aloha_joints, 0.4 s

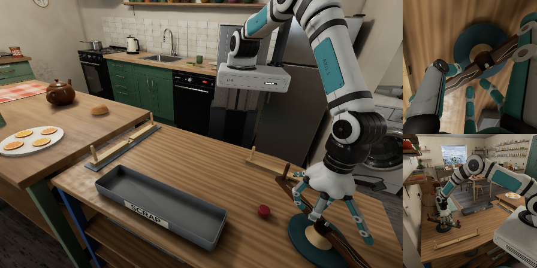R joints -20 57 78 0 45 84, 664 215 83, 2 0 -100, 44 -90 1, 43, tips 0 -30 147, 112 -37 129, 17 24 147, -17 24 146, -113 -37 129. Torso joints 822. Camera 1040 -64 510, -85 -10 -52, -15 99 4
[-0.343, 0.990, 1.354, -0.004, 0.778, 1.459, 0.27, 0.000, -0.030, 0.147, 0.112, -0.037, 0.129, 0.017, 0.024, 0.147, -0.017, 0.024, 0.146, -0.113, -0.037, 0.129, 0.822]

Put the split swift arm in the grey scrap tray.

[-0.341, 1.046, 1.300, 0.003, 0.794, 1.448, 0.14, 0.000, -0.018, 0.147, 0.113, -0.037, 0.129, 0.010, 0.014, 0.147, -0.011, 0.015, 0.146, -0.113, -0.037, 0.129, 0.822]
